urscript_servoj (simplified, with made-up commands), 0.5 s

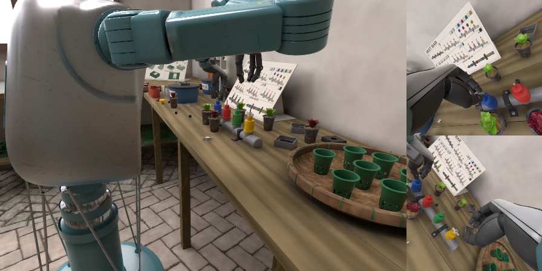R joints 110 50 -76 130 -111 94 -104, 487 -174 990, 0 0 -100, 100 1 0, 26, tips 16 26 125, 24 67 126, 6 67 125. L joints 108 25 -96 103 55 -83 89, 583 79 892, 1 0 -100, -99 -13 0, 4, tips 15 -36 124, 24 -53 125, 6 -58 125. Torso joints 194. Base. Camera -82 -720 1078, 56 76 -34, 81 -59 1
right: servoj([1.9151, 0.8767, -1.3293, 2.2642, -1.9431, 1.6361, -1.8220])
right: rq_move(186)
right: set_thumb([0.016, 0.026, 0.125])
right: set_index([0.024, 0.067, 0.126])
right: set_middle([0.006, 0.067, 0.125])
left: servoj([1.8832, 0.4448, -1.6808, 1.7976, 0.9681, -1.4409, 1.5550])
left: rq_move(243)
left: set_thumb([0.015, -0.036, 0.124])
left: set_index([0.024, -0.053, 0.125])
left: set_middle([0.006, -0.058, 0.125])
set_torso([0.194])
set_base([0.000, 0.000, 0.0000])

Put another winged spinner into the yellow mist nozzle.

right: servoj([1.7729, 0.9050, -1.3694, 2.3633, -2.0299, 1.3944, -2.0503])
right: set_index([0.024, 0.068, 0.126])
left: servoj([1.8515, 0.4394, -1.6950, 1.7899, 0.9334, -1.4249, 1.5684])
left: rq_move(219)
left: set_thumb([0.015, -0.031, 0.124])
left: set_index([0.024, -0.059, 0.125])
left: set_middle([0.007, -0.064, 0.126])
set_base([0.000, 0.000, -0.0002])
